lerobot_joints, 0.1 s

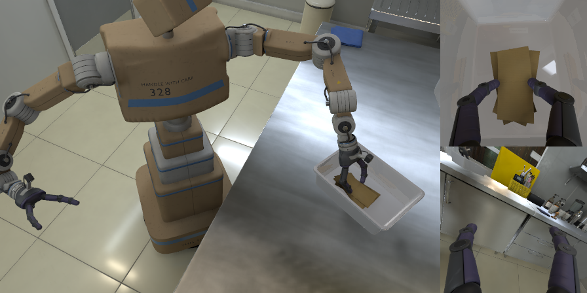R joints -27 60 23 77 -39 59 97, 370 -480 834, 73 68 -7, 64 -65 42, 126, tips 0 -74 146, 0 74 147. L joints 109 49 -121 75 -51 -8 -136, 581 485 827, 50 17 -85, 31 -95 0, 50, tips 0 33 146, 0 -33 146. Torso joints 385. Camera 1054 -179 1809, -61 22 -76, 33 94 1
{"right_j1.pos": -26.9, "right_j2.pos": 60.1, "right_j3.pos": 23.4, "right_j4.pos": 77.2, "right_j5.pos": -38.7, "right_j6.pos": 58.6, "right_j7.pos": 97.0, "right_grip.pos": 100, "right_thumb_x.pos": 0.0, "right_thumb_y.pos": -74.4, "right_thumb_z.pos": 146.1, "right_index_x.pos": 0.0, "right_index_y.pos": 73.6, "right_index_z.pos": 146.7, "left_j1.pos": 108.8, "left_j2.pos": 49.2, "left_j3.pos": -121.3, "left_j4.pos": 74.7, "left_j5.pos": -50.5, "left_j6.pos": -7.8, "left_j7.pos": -135.6, "left_grip.pos": 39, "left_thumb_x.pos": 0.0, "left_thumb_y.pos": 33.4, "left_thumb_z.pos": 145.8, "left_index_x.pos": 0.0, "left_index_y.pos": -32.8, "left_index_z.pos": 146.3, "t1.pos": 384.5}

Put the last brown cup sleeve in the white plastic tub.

{"right_j1.pos": -26.9, "right_j2.pos": 60.1, "right_j3.pos": 23.4, "right_j4.pos": 77.2, "right_j5.pos": -38.7, "right_j6.pos": 58.6, "right_j7.pos": 97.0, "right_grip.pos": 100, "right_thumb_x.pos": 0.0, "right_thumb_y.pos": -74.4, "right_thumb_z.pos": 146.1, "right_index_x.pos": 0.0, "right_index_y.pos": 73.6, "right_index_z.pos": 146.8, "left_j1.pos": 108.8, "left_j2.pos": 49.2, "left_j3.pos": -121.2, "left_j4.pos": 74.6, "left_j5.pos": -50.5, "left_j6.pos": -7.8, "left_j7.pos": -135.6, "left_grip.pos": 44, "left_thumb_x.pos": 0.0, "left_thumb_y.pos": 36.3, "left_thumb_z.pos": 145.8, "left_index_x.pos": 0.0, "left_index_y.pos": -35.8, "left_index_z.pos": 146.4, "t1.pos": 384.5}
